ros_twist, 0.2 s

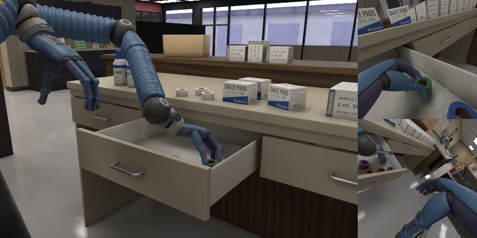R 535 32 292, 0 0 -100, 100 0 0, 116, tips 15 -27 139, 23 111 142, 6 111 142, -11 112 137. L 810 322 53, 46 -28 -84, -63 -77 -9, 35, tips 15 -17 144, 23 -66 143, 6 -67 142, -10 -61 137. Camera 972 -522 432, -29 92 -26, 95 30 0

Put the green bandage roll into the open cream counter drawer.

right_twist: {linear: {x: 0.000, y: 0.000, z: 0.000}, angular: {x: 0.00, y: 0.00, z: 0.00}}
right_gripper: {position: 0.116}
right_thumb: {thumb_x: 0.000, thumb_y: 0.000, thumb_z: 0.000}
right_index: {index_x: 0.000, index_y: 0.000, index_z: 0.000}
right_middle: {middle_x: 0.000, middle_y: 0.000, middle_z: 0.000}
right_ring: {ring_x: 0.000, ring_y: 0.000, ring_z: 0.000}
left_twist: {linear: {x: -0.003, y: 0.002, z: -0.035}, angular: {x: 0.00, y: 0.00, z: 0.00}}
left_gripper: {position: 0.032}
left_thumb: {thumb_x: 0.000, thumb_y: 0.000, thumb_z: 0.000}
left_index: {index_x: 0.000, index_y: 0.000, index_z: 0.000}
left_middle: {middle_x: 0.000, middle_y: 0.000, middle_z: 0.000}
left_ring: {ring_x: 0.000, ring_y: 0.000, ring_z: 0.000}
